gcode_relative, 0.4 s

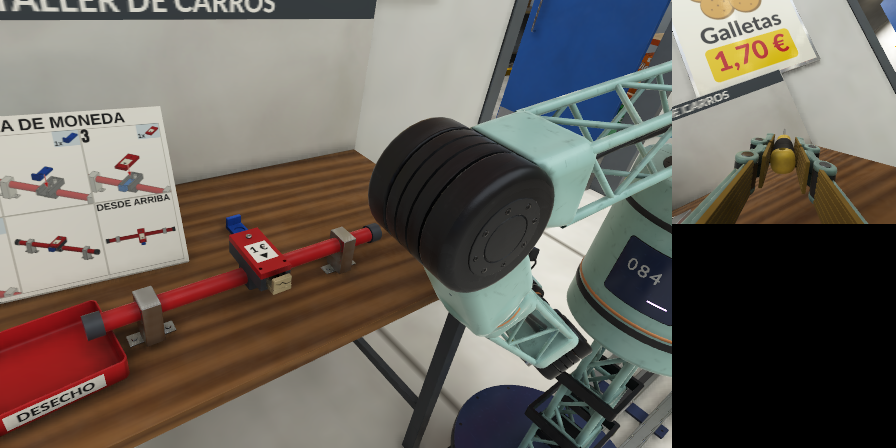R 270 -362 941, -21 -97 15, -85 10 -51, 32. Base. Camera 980 128 1420, -55 -63 -55, -80 59 12

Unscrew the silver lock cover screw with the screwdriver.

G91 G1 X11.5 Y10.6 Z28.3 A-11.5 B-24.7 C-9.7 S0.0
